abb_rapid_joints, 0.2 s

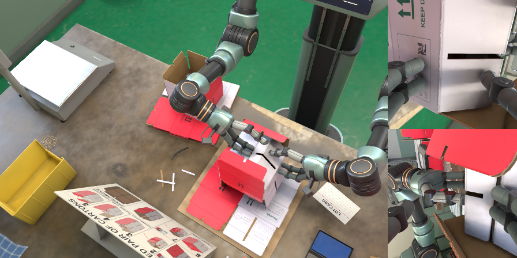R joints 22 -4 86 63 -99 105, 521 3 274, -4 91 -41, 2 -41 -91, 82, tips 0 -50 146, 12 49 147, -12 49 147. L joints 13 6 88 67 -94 101, 499 74 204, 4 -87 -49, 2 -49 87, 60, tips 0 39 145, 12 -38 146, -12 -38 146. Torso joints 893. Base. Camera 943 203 1151, -37 -36 -85, -55 83 -12
T_ROB_R: MoveAbsJ [21.7,-4.2,85.6,62.9,-98.7,105.0], vmax, fine, tool0;
T_ROB_R: g_MoveTo 81.8;
T_ROB_R: Set_thumb [0.0,-50.2,146.0];
T_ROB_R: Set_index [11.5,48.6,147.0];
T_ROB_R: Set_middle [-11.5,48.7,147.0];
T_ROB_L: MoveAbsJ [13.3,6.3,87.8,67.0,-93.5,100.7], vmax, fine, tool0;
T_ROB_L: g_MoveTo 59.8;
T_ROB_L: Set_thumb [0.0,39.1,144.9];
T_ROB_L: Set_index [11.5,-37.8,146.4];
T_ROB_L: Set_middle [-11.5,-37.7,146.4];
Set_torso [893.5];
Set_base [0.0,0.0,0.0];

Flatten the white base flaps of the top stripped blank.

T_ROB_R: MoveAbsJ [21.4,-4.7,85.1,62.3,-98.3,104.3], vmax, fine, tool0;
T_ROB_R: g_MoveTo 82.2;
T_ROB_R: Set_thumb [0.0,-50.5,146.0];
T_ROB_R: Set_index [11.5,48.9,147.0];
T_ROB_R: Set_middle [-11.5,49.0,147.0];
T_ROB_L: MoveAbsJ [13.3,6.3,87.9,66.7,-93.6,100.8], vmax, fine, tool0;
T_ROB_L: g_MoveTo 60.4;
T_ROB_L: Set_thumb [0.0,39.3,144.9];
T_ROB_L: Set_index [11.5,-38.2,146.5];
T_ROB_L: Set_middle [-11.5,-38.3,146.3];
